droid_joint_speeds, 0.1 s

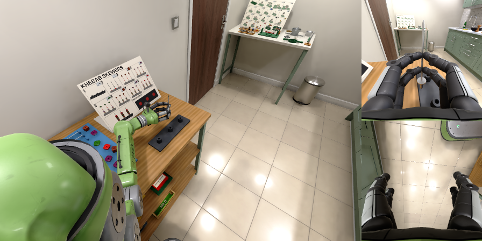R joints 40 -9 33 85 125 141 -5, 369 -438 800, 0 0 -100, 0 100 0, 126, tips 18 -74 147, 18 74 147, -18 74 147, -18 -74 147. L joints 43 -7 41 67 99 -74 36, 620 401 999, 95 -30 -9, -30 -95 1, 0, tips 18 9 146, 18 -7 146, -18 -7 146, -18 9 146. Torso joints 702. Base. Head 29 46. Camera 103 39 1550, 61 33 -72, 48 -88 0

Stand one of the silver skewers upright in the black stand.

[0.01, -0.01, 0.00, 0.01, 0.00, 0.00, -0.01, 0.00, 0.000, 0.000, 0.000, 0.000, 0.000, 0.000, 0.000, 0.000, 0.000, 0.000, 0.000, 0.000, -0.42, 0.11, -0.12, -0.06, -0.10, 0.57, -0.38, 1.00, 0.000, 0.000, 0.000, 0.000, 0.000, 0.000, 0.000, 0.000, 0.000, 0.000, 0.000, 0.000, 0.000, 0.000, 0.000, 0.00, 0.00, 0.00]
